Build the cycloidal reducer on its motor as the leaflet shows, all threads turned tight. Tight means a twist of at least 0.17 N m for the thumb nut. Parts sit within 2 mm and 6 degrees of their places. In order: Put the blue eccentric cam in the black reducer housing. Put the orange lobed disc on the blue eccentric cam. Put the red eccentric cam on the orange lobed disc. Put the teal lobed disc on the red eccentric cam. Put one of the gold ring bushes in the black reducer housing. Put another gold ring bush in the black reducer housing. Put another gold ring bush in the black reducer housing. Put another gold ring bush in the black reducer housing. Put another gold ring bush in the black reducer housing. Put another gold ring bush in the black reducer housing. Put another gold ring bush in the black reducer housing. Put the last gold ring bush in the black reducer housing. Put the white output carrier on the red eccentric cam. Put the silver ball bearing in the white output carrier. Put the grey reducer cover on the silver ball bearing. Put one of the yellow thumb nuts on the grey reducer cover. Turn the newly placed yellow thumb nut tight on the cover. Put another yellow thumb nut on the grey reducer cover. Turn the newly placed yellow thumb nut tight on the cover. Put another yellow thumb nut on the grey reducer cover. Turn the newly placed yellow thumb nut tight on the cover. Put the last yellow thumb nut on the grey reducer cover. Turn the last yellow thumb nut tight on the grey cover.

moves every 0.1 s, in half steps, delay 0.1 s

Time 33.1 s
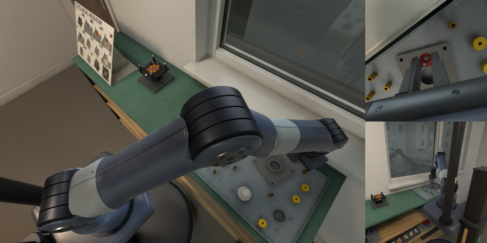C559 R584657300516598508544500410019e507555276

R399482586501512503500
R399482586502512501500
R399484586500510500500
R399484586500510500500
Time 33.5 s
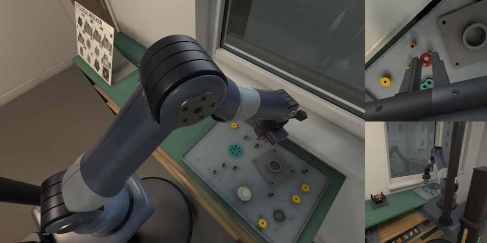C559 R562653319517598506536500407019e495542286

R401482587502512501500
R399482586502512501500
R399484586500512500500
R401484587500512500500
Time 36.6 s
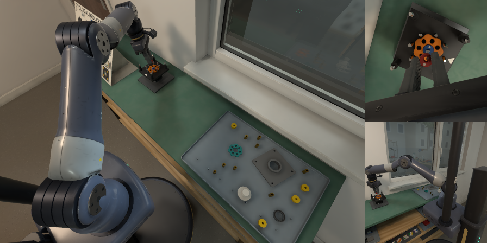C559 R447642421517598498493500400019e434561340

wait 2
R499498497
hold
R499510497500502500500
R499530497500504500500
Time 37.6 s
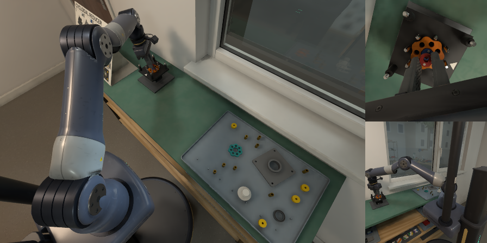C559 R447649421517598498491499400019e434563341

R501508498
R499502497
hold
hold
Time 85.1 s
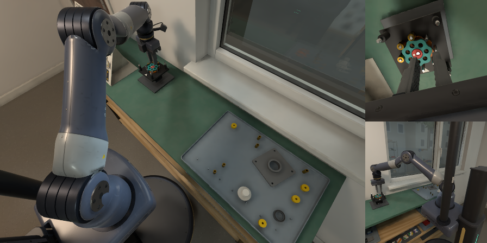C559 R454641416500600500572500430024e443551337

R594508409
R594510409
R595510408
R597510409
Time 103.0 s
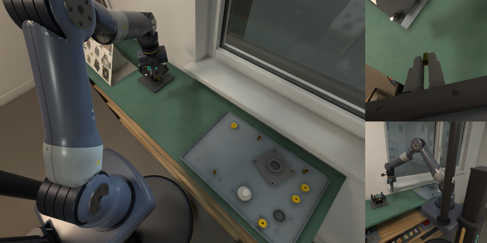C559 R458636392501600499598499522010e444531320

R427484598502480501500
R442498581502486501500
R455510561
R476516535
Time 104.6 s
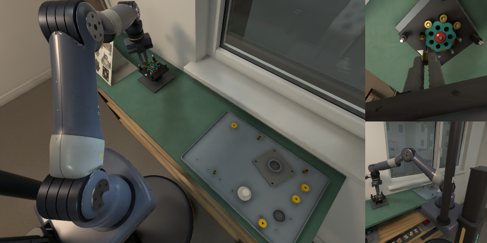C559 R442639415500600500594500534010e436548336

hold
hold
R501508498
R501518498
R501522498
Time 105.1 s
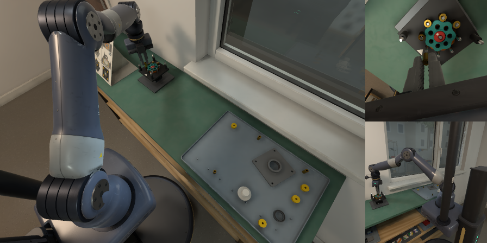C559 R442640414500600500594500534010e436548336

R502520497
R501520496
R499520497
R499520497
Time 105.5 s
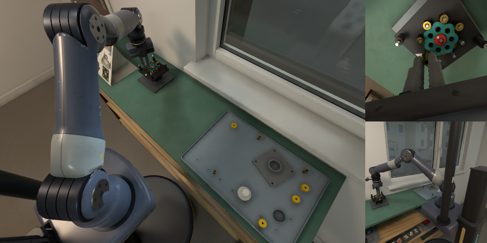C559 R442645414500600500594500534010e437550337

R501518498
R501514498
R501512498
hold
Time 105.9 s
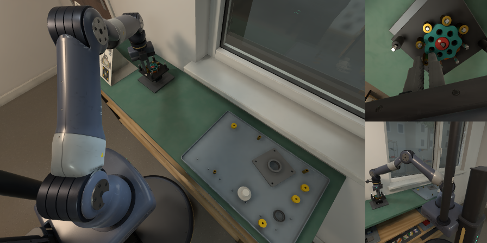C559 R442649414500600500594500534010e437552338

hold
hold
R499498497500498500510
R499498497500498500506
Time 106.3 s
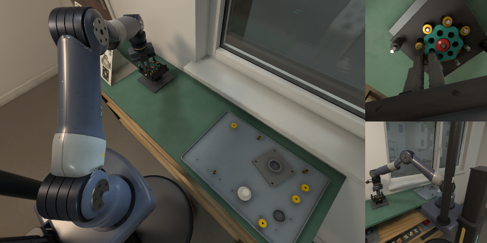C559 R442650414500600500594500534010e437552339

R499498497500500500500
hold
R499488497
R501472496
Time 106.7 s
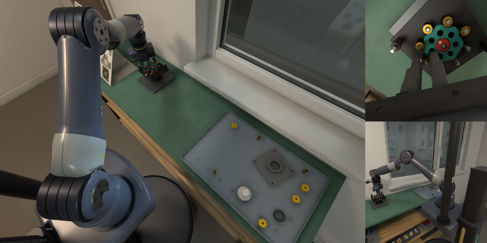C559 R442650414500600500594500534016e437552339

R513460477500502500508
R532458447500506500500
R549468415500514500500
R559486397500524500500
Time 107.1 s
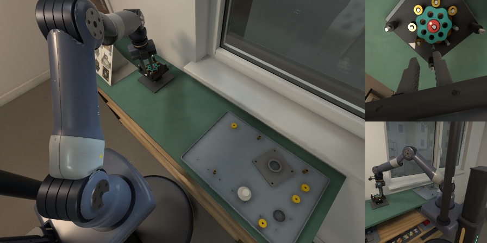C559 R447643407500600500595500531024e438545334

R564502389500530500500
R564508389500530500500
R566510387500530500500
R564512389498530499500
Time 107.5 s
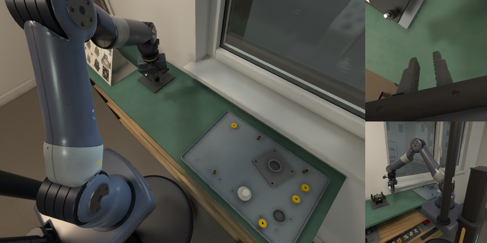C559 R461643383500600501600500510024e444532320

R567512388498530499500
R567510388500530500500
R564510389500530500500
R564512389498530499500
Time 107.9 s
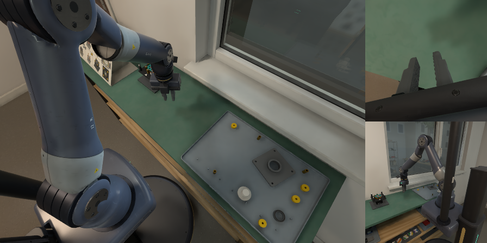C559 R475646360500600501599500487024e451524309

R567512388498530499500
R566512390498530499500
R564512389500530500500
R564512389500530500500
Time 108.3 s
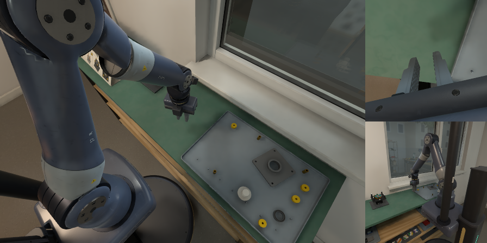C559 R489649336500600500593500464024e458521298

R565512392498530499500
R568512391498530499500
R567512388498530499500
R568514391498530499500
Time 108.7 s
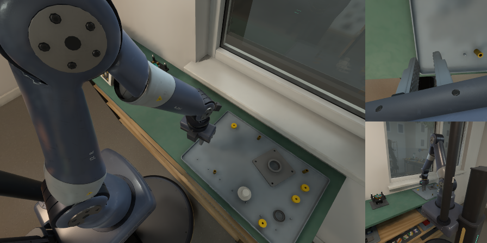C559 R504651312500600501583501444024e467520287

R562520399498526499500
R553528413498518499500
R538532438498508499500
R520530470
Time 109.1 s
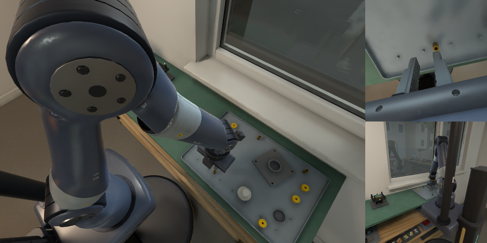C559 R516657291500600501572501431024e477522278

R508520491498500499500
hold
hold
R500500500
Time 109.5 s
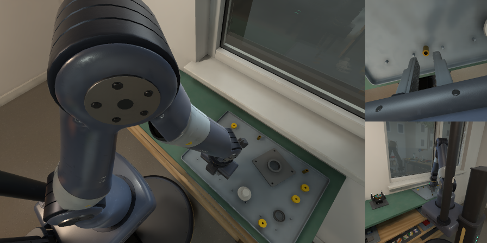C559 R517660289500600500572500430024e482525277

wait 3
R499500502
hold
hold
R500500500
hold
R500502500
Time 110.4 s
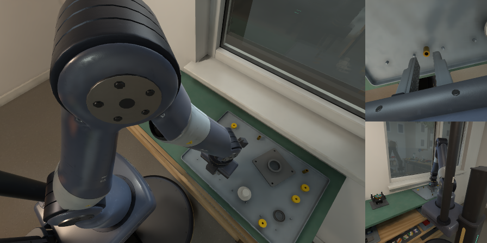C559 R517660289500600500572500431024e482525277

R498518499
R499532497
R499532497
R500524500
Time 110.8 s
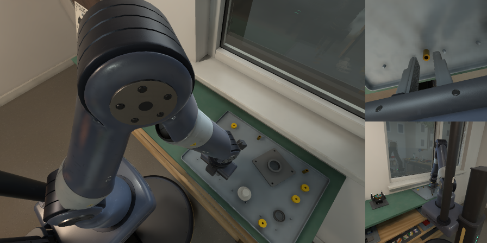C559 R517665289500600500572500430024e485528278

R500512500
R500502500
hold
R498500499500500500476
hold
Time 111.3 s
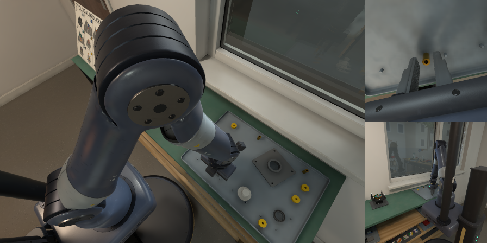C559 R518668289500600500572500430024e487530279

hold
hold
hold
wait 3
R499478502
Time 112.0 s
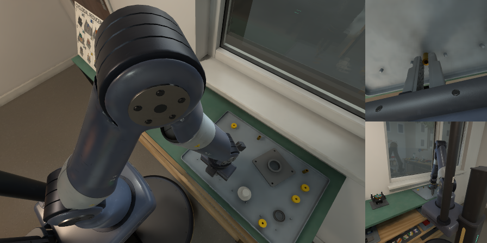C559 R517668289500600500572500430011e487530279

R494458508
R478444536500504500500
R462442566500506500500
R448452590500510500500
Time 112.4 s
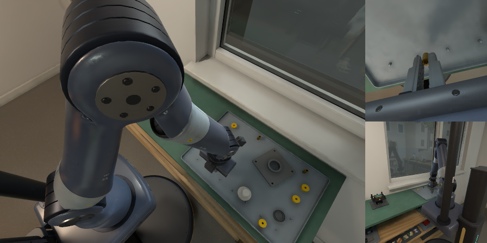C559 R516660293500600500571500430011e480525279

R441464600502514501500
R439474606502516501500
R440476609502516501500
R438478611502516501500
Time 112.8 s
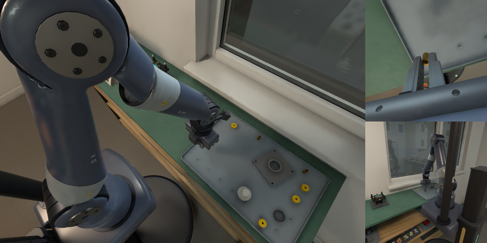C559 R504651314501600500564499423011e468520288

R439478606502514501500
R439478606502514501500
R440478609502516501500
R438478611502516501500
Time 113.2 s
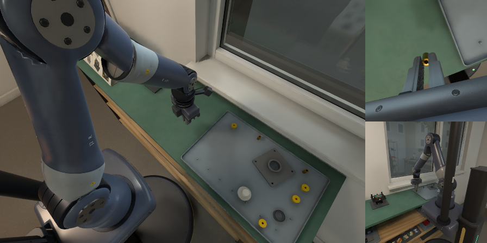C559 R490647337500600499555499417011e459520297

R440478609502516501500
R440478609502516501500
R441478607502516501500
R441478607502516501500
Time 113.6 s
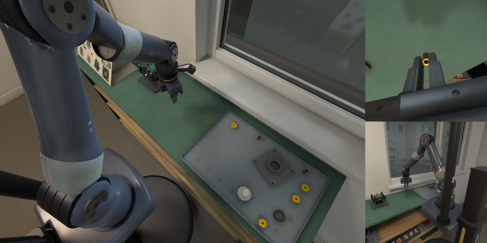C559 R477642361500600500545499410011e452523306

R441478607502514501500
R438476608502514501500
R438476608500516500500
R440480604500516500500
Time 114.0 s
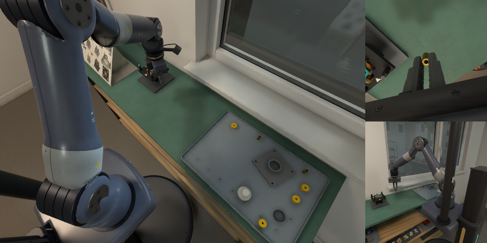C559 R463637385500600500534500406011e446530318

R442486601502514501500
R451498585503508499500
R464510563503504499500
R481516535
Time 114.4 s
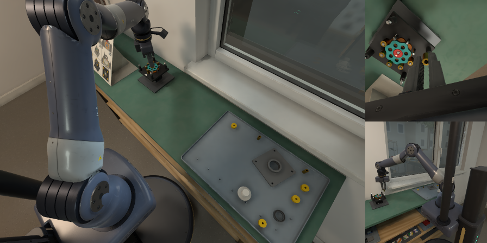C559 R451635407500600499525499403011e440541330

R494516513
R500514500
R499510497
R501504496
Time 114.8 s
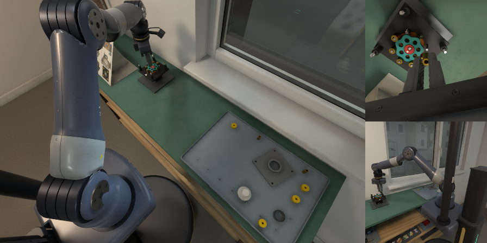C559 R448638412500600500524500403011e439546334

R501500496
hold
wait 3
R501496496
hold
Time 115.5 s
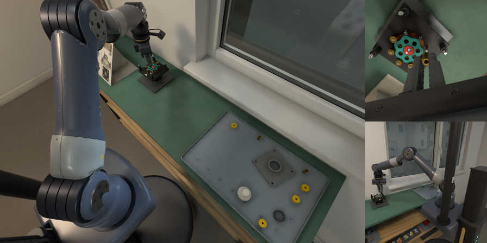C559 R448639412500600500524500403011e439546334

hold
hold
R499510497
R499520497
R498522499
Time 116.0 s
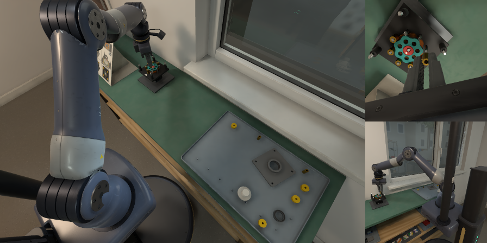C559 R448640412500600500524500403011e440546334

R498520499
R499520497
R501520498
R501520498
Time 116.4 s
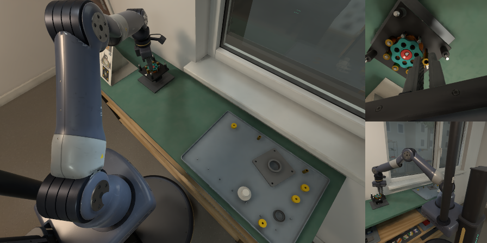C559 R448645412500600500524500403011e440548336

R499518497
R499514497
R499512497
hold
